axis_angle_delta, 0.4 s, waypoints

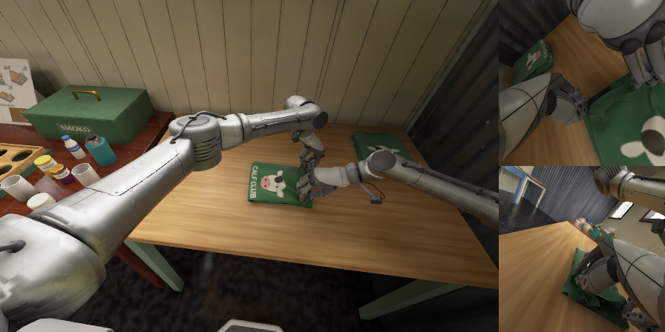R 549 -129 36, 0 37 -93, 0 93 37, 0, tips 18 48 132, 26 62 135, 6 60 134, -11 56 132. L 692 -130 36, 0 25 -97, 0 97 25, 0, tips 20 -55 130, 24 -66 137, 6 -60 134, -11 -56 131. Base. Head 7 46. Camera 136 7 592, 69 8 -72, 12 -99 0

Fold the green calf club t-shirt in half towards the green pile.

right position: 0.0 -0.1 0.0; gripper: 0.7; thumb: -0.2 -1.1 0.2; index: -0.2 0.2 0.0; middle: 0.1 0.5 0.1; ring: 0.0 0.9 -0.1
left position: 0.1 0.0 0.1; gripper: 0.6; thumb: -0.3 1.7 0.4; index: 0.1 0.1 -0.1; middle: 0.1 -0.5 0.1; ring: 0.0 -0.8 0.0
base: 0.0 0.0 0.0
